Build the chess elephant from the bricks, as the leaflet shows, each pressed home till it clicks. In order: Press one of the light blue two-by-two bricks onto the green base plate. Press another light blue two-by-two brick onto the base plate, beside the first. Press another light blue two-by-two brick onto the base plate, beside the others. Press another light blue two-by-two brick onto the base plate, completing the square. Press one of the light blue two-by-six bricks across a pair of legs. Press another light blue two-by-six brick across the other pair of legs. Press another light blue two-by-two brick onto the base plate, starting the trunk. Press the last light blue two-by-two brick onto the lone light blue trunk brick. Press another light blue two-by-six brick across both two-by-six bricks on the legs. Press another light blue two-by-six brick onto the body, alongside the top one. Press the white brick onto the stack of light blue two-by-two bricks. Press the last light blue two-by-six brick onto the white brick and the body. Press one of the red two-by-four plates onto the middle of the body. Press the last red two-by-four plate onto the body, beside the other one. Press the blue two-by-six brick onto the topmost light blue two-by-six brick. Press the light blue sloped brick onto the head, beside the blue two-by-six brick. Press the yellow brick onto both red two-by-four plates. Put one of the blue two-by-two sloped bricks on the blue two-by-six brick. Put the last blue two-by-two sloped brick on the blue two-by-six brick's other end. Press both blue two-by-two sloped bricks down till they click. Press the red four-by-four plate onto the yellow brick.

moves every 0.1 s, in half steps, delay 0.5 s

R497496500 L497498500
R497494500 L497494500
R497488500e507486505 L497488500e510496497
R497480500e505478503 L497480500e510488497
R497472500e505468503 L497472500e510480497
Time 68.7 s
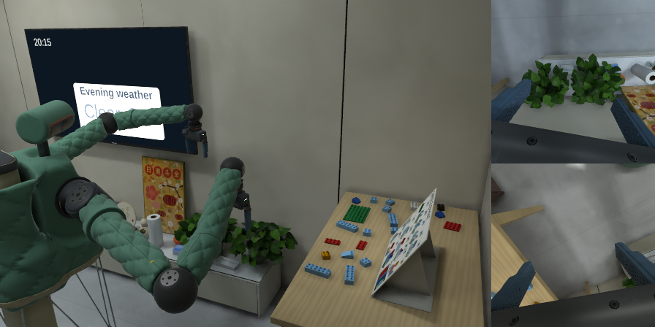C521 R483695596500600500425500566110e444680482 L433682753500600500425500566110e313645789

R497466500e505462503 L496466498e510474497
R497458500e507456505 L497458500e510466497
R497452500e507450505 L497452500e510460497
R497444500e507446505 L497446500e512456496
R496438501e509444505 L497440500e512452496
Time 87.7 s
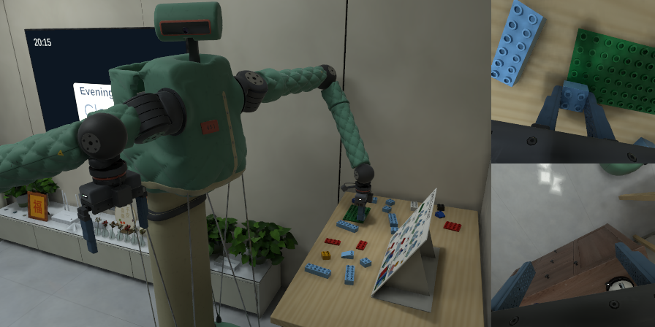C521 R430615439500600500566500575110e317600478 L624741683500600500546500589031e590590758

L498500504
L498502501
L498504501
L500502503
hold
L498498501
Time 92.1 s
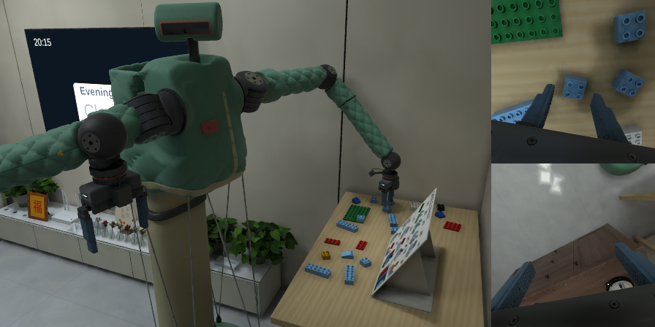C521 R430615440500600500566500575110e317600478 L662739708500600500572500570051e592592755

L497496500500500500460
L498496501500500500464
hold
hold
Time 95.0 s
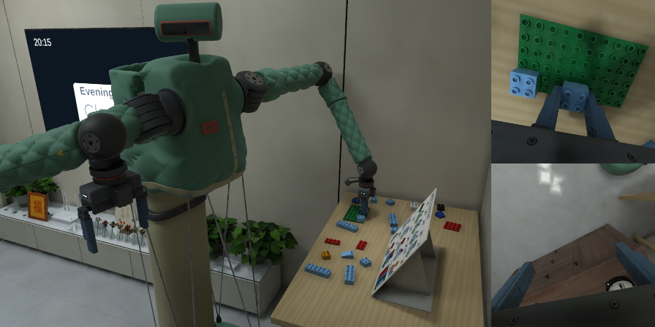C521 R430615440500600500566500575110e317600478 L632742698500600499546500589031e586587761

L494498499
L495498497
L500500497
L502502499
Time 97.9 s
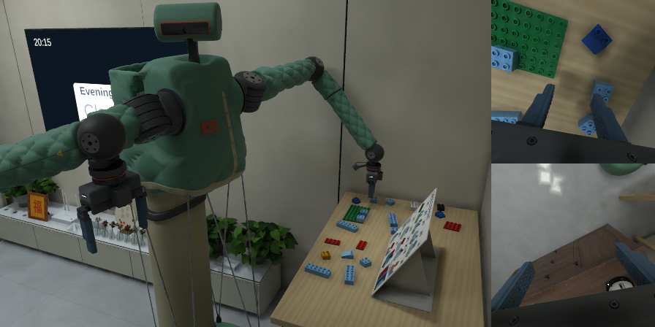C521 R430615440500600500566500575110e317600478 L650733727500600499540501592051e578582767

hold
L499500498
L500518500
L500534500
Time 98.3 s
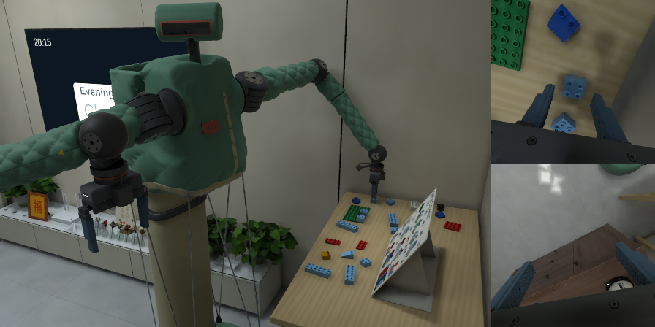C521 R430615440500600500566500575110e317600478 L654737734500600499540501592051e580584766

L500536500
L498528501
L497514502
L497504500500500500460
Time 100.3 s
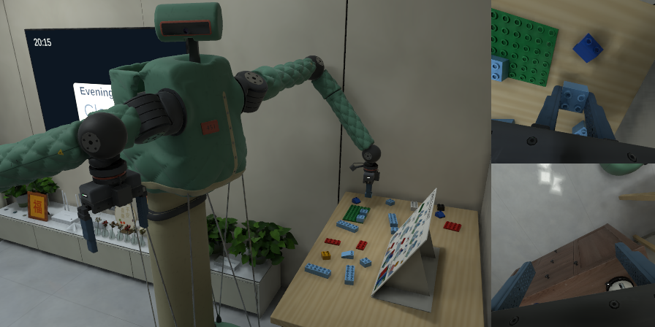C521 R430615440500600500566500575110e317600478 L638732722500600500543500590031e575579769

L476530486
L489524496
L498516501
L501510502
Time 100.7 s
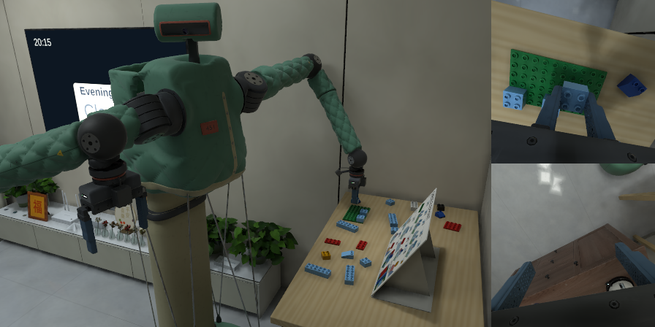C521 R430615439500600500566500575110e317600478 L620734707500600500546499589031e575579769

L500504500
L498502501
hold
hold
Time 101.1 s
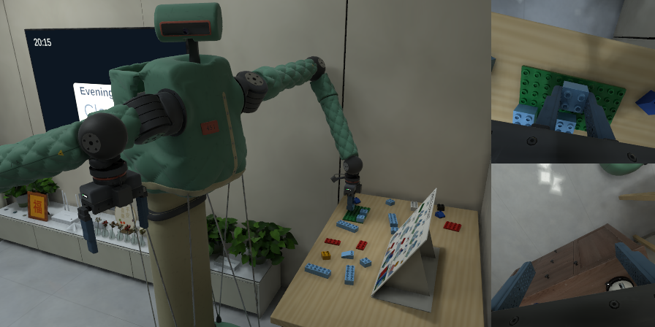C521 R430615440500600500566500575110e317600478 L617740706499600500546500589031e579582767

hold
L497500500
L497504500
L497506500
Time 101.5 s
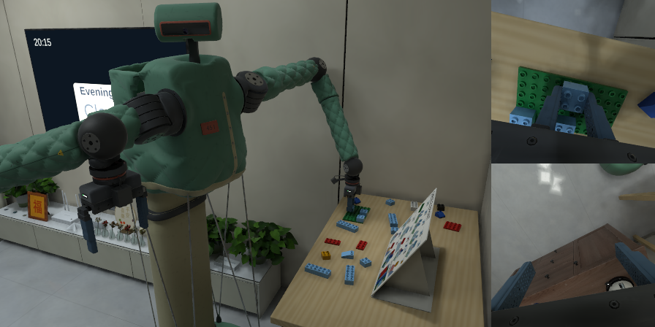C521 R430615440500600500566500575110e317600478 L617741706500600500546500589031e580582766

L498506501
L500502503
hold
L497498502
L494498499
L496498498
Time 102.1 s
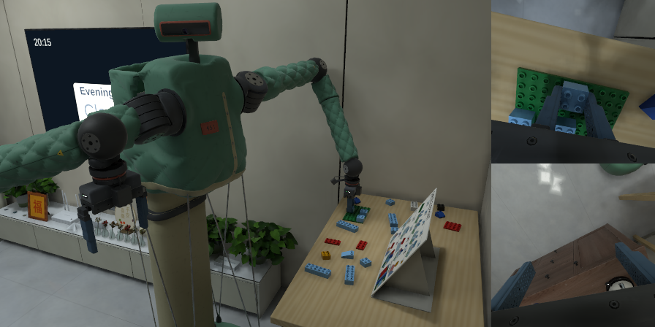C521 R430615439500600500566500575110e317600478 L617742706500600500546500589031e580583765

L500500497
L502502499
L498508501
L500512503
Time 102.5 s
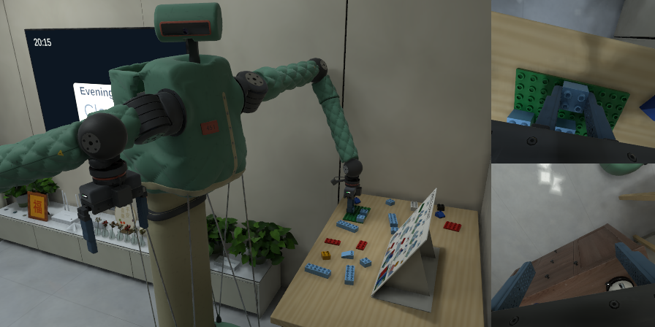C521 R430615439500600500566500575110e317600478 L617743706500600500546500589031e580583766

L500514503
L500512503
hold
hold
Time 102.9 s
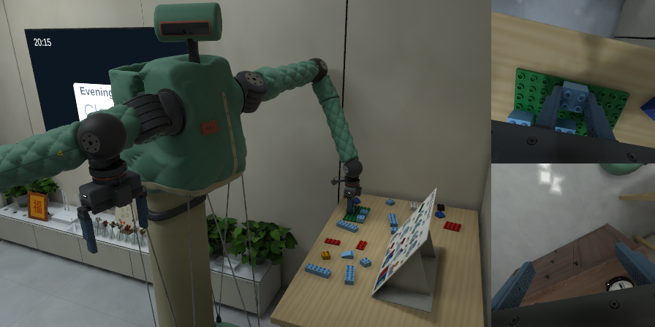C521 R430615439500600500566500575110e317600478 L617743705500600500546500589031e581583765

L500504503
L500498503500500500512
hold
L497496502
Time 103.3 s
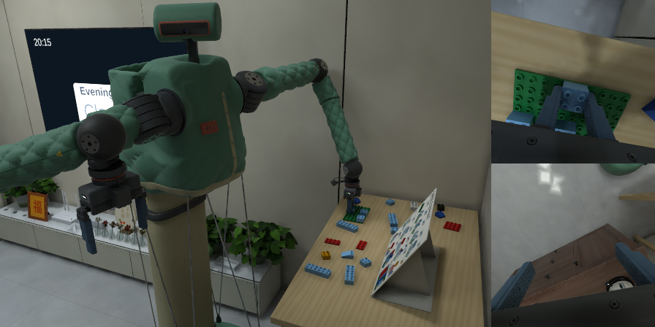C521 R430615439500600500566500575110e317600478 L617744705500600500546500589031e581584765

hold
L498492501
L500470500500502500500
L507444502500506500500
L530428512500512500500e461474528
L559428523500520500505
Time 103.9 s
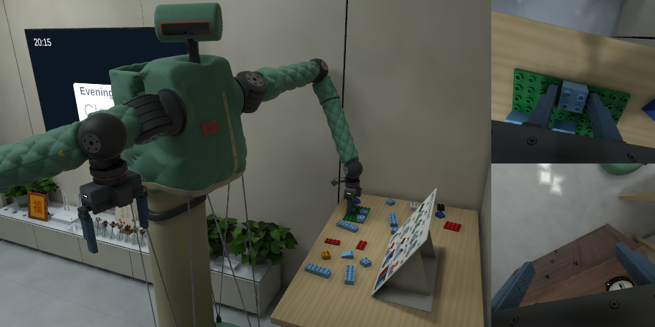C521 R430615440500600500566500575110e317600478 L617744706500600500546500589043e581583765

L583450531499526498500
L599476539500530500508
L611496540500532500500
L613504541500532500500
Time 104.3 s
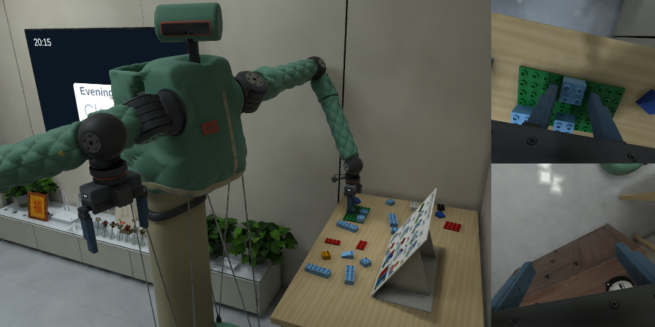C521 R430615439500600500566500575110e317600478 L619736706500600500549500587043e575579769

L612508542502532499500
L603510541502530499500
L597516539500526497500
L582520533500520497500
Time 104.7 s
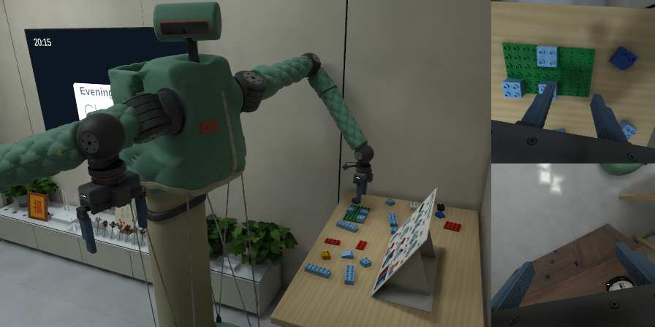C521 R430615440500600500566500575110e317599478 L637727713500600500565500576051e576579769

L560528521502514499500
L536530513502508499500
L515520506
L502504503
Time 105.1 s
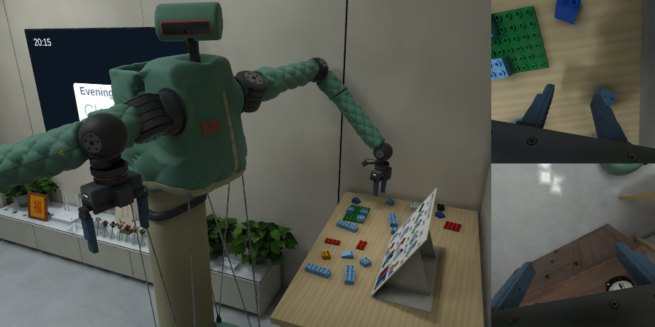C521 R430615440500600500566500575110e317599478 L660730721499600500580501560051e584585762

hold
hold
hold
hold
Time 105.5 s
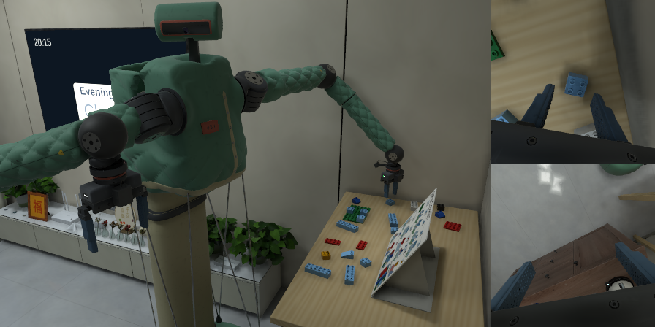C521 R430615440500600500566500575110e317599478 L672736726500600500585500553051e590590757

L497518500
L497536500
L499538498
L498528501
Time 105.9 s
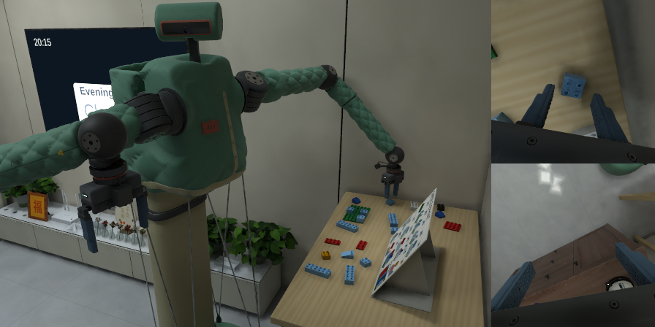C521 R430615440500600500566500575110e316600478 L672736726500600500585500553051e590590757

L497514502
L497504500500500500460
L497498500500500500460
L497496500500500500460
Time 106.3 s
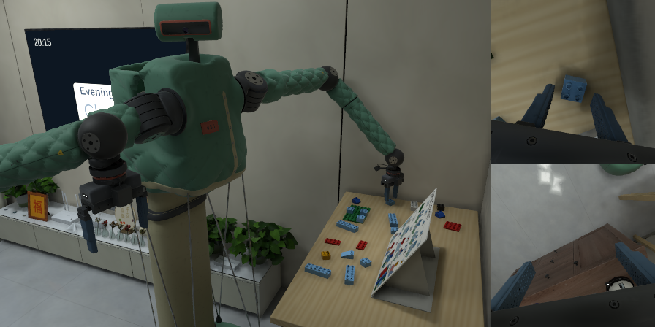C521 R430615440500600500566500575110e317599478 L672742725500600500585500553051e593593754

L497496500499500498490
L496492498499498498490
L489466496500496500490
L479440489500494500500
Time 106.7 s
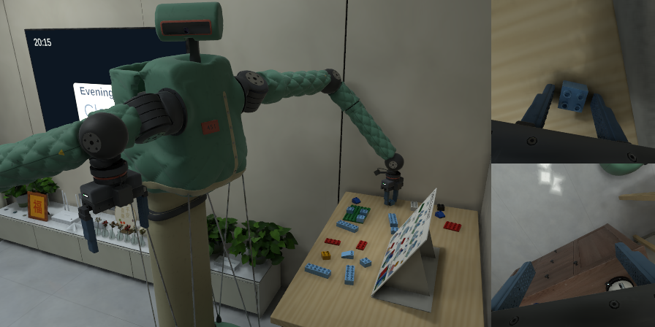C521 R430615440500600500566500575110e316600478 L672745726500600500585500553034e594595753

L445434472500486500500
L412446452500480500500
Re503496495 L393466442500474500500e459474535
L387482437498472501500
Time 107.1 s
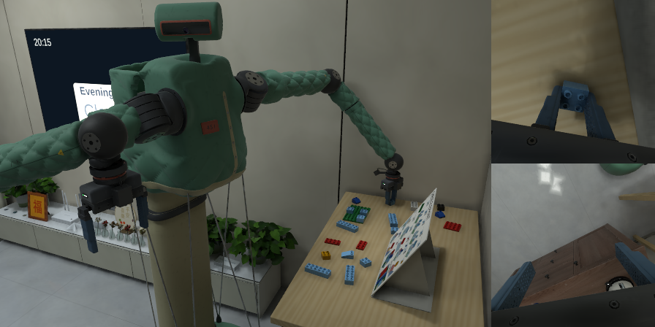C521 R430615440500600500566500575110e316600478 L672744725500600500585500553031e593593754

L387494434498470501500
L385498438500468503500
L384498436498470501500
L384498436498472501500
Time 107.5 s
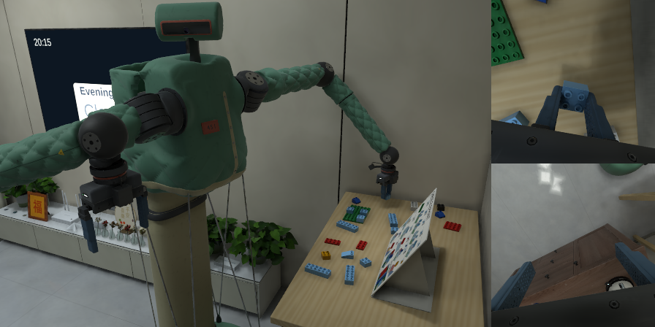C521 R430615440500600500566500575110e316600479 L659733719501600501578499563031e583584763

L392504440500476500500e500504503
L406510449500480500500e506514495
L432522462498486501500
L454532477498492501500
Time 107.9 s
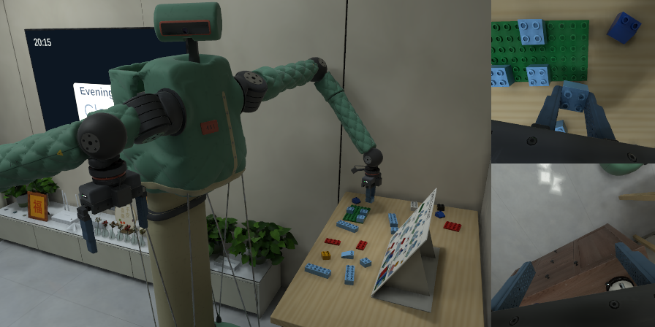C521 R430615439500600500566500575110e317599478 L635732705500600500562500578031e579581766

L479530489
L493524498
L500514503
L498510501
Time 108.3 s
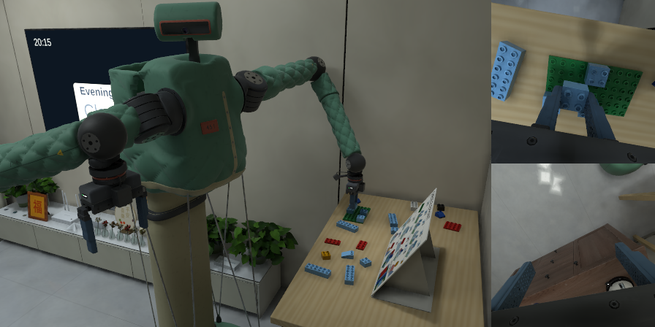C521 R430615440500600500566500575110e317599478 L614733693501600500549499587031e580583766

hold
L498502501
hold
hold
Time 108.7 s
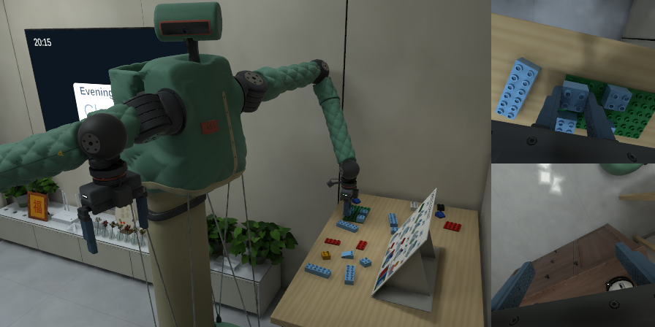C521 R430615439500600500566500575110e317599478 L610740691500600500547500588031e583585763

hold
L498502501
L498504501500502500500
L498506501
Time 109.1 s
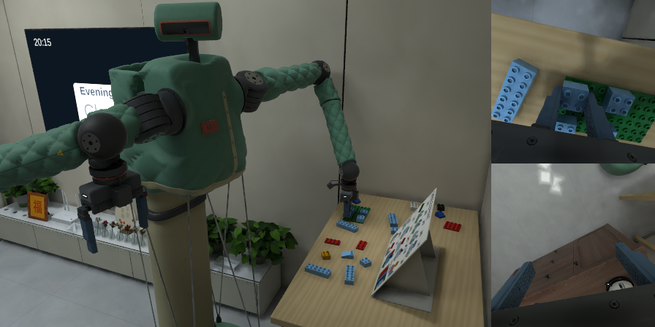C521 R430615440500600500566500575110e317599478 L610741691500600500547500588031e584586763

L498506501
L500504503
hold
L497498502
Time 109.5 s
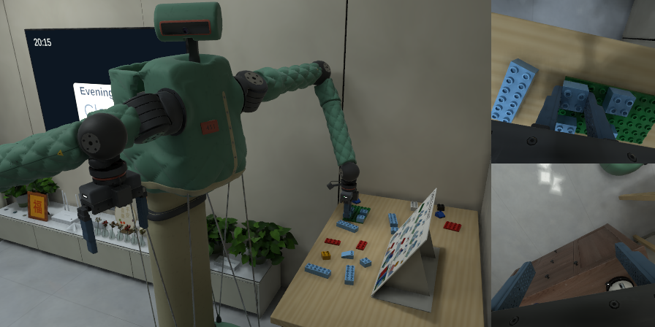C521 R430615439500600500566500575110e317599478 L610742691500600500547500588031e584586763

L496498501
L496498498
L500500497
L502502499
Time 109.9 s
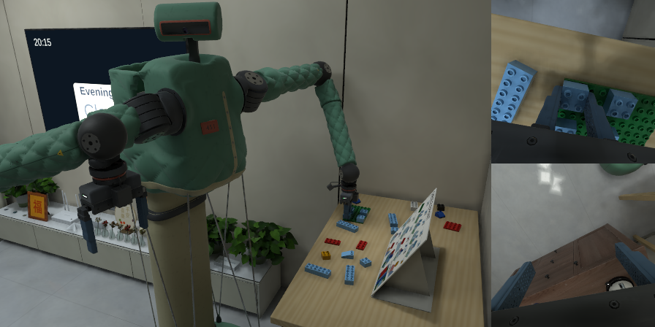C521 R430615439500600500566500575110e317599478 L610743691500600500547500588031e585587762

L501506502
L500512503
L500516503
hold
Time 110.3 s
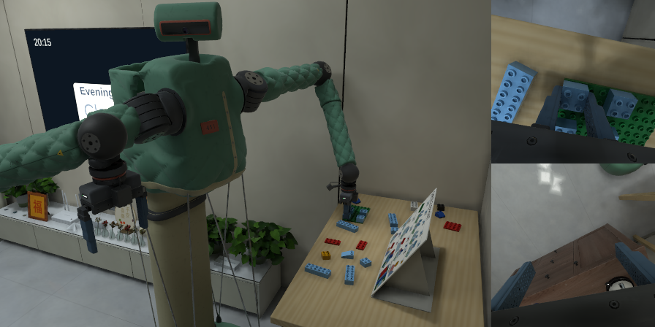C521 R430615439500600500566500575110e317599478 L610743691500600500547500588031e585587762

hold
hold
L500504503
L500498503500500500512
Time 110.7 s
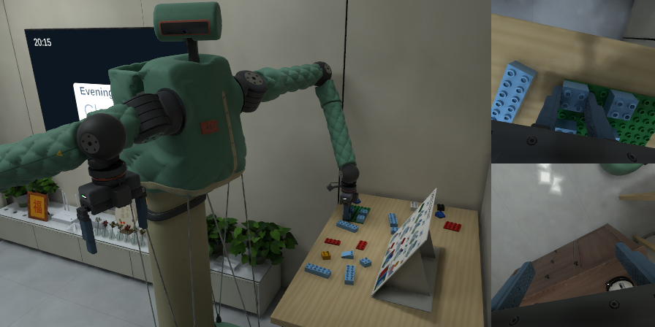C521 R430615439500600500566500575110e317599478 L610744691500600500547500588031e586587761

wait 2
L498496501
L497492500
L498472497500502500500
L497450490500508500506
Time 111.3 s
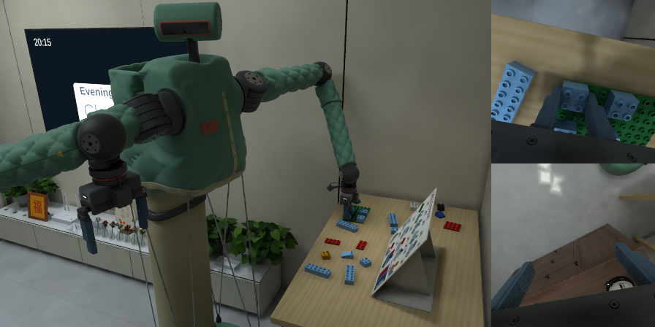C521 R430615439500600500566500575110e317599478 L610744691500600500547500588043e585587762

L490442462500520500500
L485450433500530500508
L482470415500532500500
L481492418500530500500
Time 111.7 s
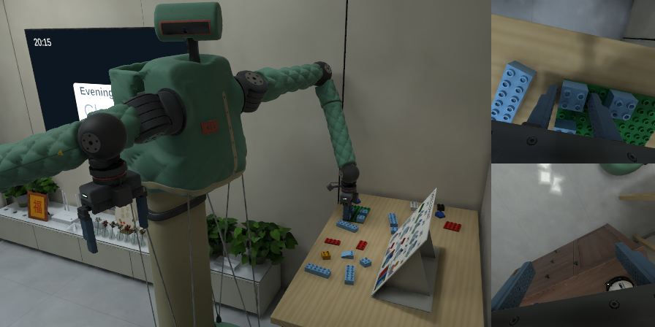C521 R430615439500600500566500575110e317599478 L610742691500600500548500588043e584586762

L487516441500522500500
L491530466500512500500
L496522488
L496506498
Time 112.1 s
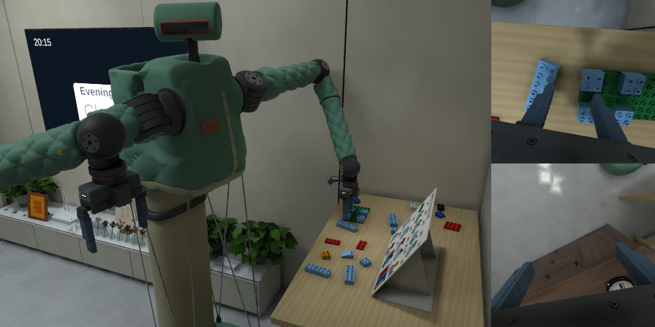C521 R430615440500600500566500575110e317599478 L607732679500600500563500578051e585586762

hold
L498498501
L500502500
L500518500500502500500
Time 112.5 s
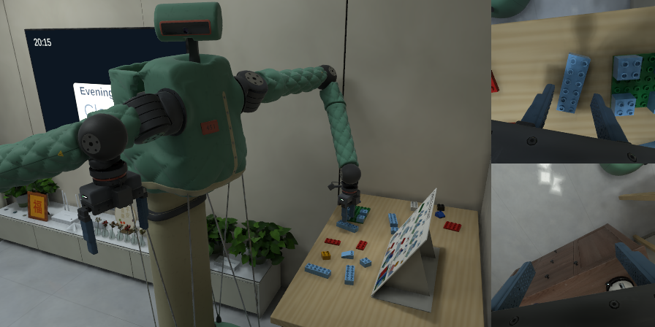C521 R430615439500600500566500575110e317599478 L606736670500600500571500571051e591591757

L498536501
L498538501
L498530501
L498516501
